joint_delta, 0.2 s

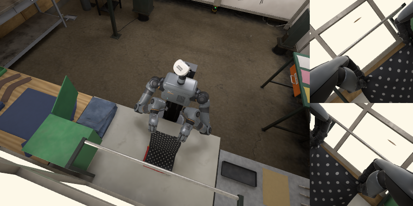R joints 40 22 -26 138 6 -101 38, 523 -68 1181, 49 11 -86, 85 17 50, 0, tips 14 39 123, 24 49 124, 6 51 126, -13 47 121. L joints 37 31 -18 144 13 -103 41, 513 132 1188, 49 -6 -87, -86 9 -50, 0, tips 16 -40 124, 24 -52 125, 6 -50 126, -13 -47 121. Torso joints 643. Base. Camera 927 35 2290, -50 -14 -86, -35 94 5

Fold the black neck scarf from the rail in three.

R468509485491478550501500t509539478i498476486m500484491r500500500 L461502485492467551493500t507459476i498525487m500515491r499499500 B500500500
